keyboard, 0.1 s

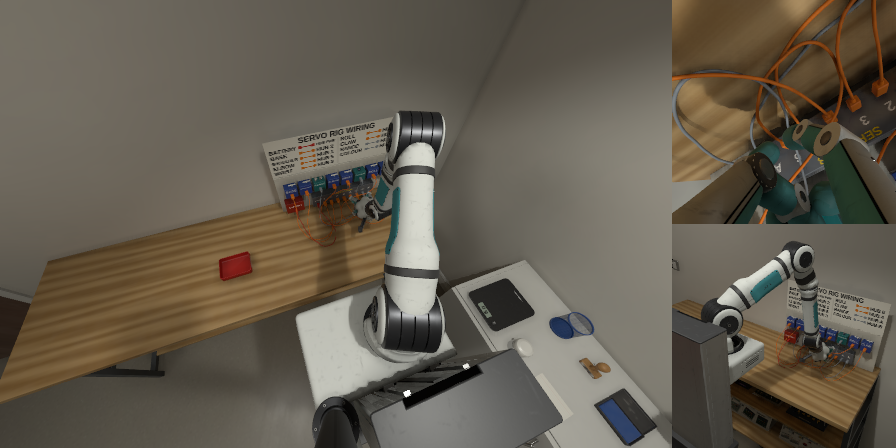R 115 862 683, -21 75 62, -25 -66 71, 35, tips 0 28 100, 11 -3 147, 16 19 107, -16 17 107, -11 -4 146. Camera 950, 0 83 56, 100 0 0

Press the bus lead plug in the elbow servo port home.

-
